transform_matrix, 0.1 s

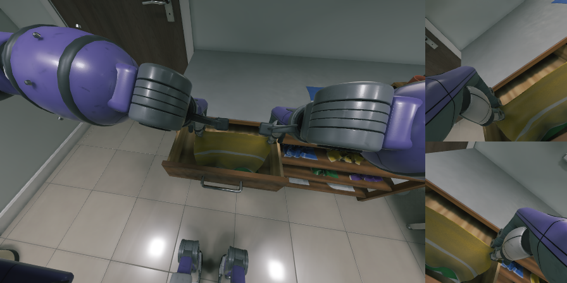R 419 -115 906, 0 0 -100, 100 -1 0, 0, tips 12 45 125, 23 50 126, 3 52 127, -13 47 122. L 421 80 906, 0 0 -100, -100 1 0, 0, tips 17 -41 125, 22 -51 126, 6 -46 125, -13 -47 122. Base. Head 8 56. Camera 177 10 1226, 55 8 -83, 14 -99 0
right matrix: 0.012 1.000 0.003 0.419 1.000 -0.012 -0.002 -0.115 -0.002 0.003 -1.000 0.906; gripper: 0.000; thumb: 0.012 0.045 0.125; index: 0.023 0.050 0.126; middle: 0.003 0.052 0.127; ring: -0.013 0.047 0.122
left matrix: -0.011 -1.000 0.003 0.421 -1.000 0.011 -0.003 0.080 0.003 -0.003 -1.000 0.906; gripper: 0.000; thumb: 0.017 -0.041 0.125; index: 0.022 -0.051 0.126; middle: 0.006 -0.046 0.125; ring: -0.013 -0.047 0.122
base: 0.000 0.000 0.000
head: 0.140 0.978

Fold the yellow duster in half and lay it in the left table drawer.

right matrix: 0.012 1.000 0.002 0.429 1.000 -0.012 -0.001 -0.116 -0.001 0.002 -1.000 0.892; thumb: 0.020 0.080 0.107; index: 0.018 0.028 0.115; middle: 0.005 0.038 0.120
left matrix: -0.011 -1.000 0.003 0.432 -1.000 0.011 -0.002 0.081 0.002 -0.003 -1.000 0.892; thumb: 0.019 -0.073 0.108; index: 0.019 -0.029 0.116; middle: 0.005 -0.037 0.120; ring: -0.013 -0.048 0.122
head: 0.139 0.976
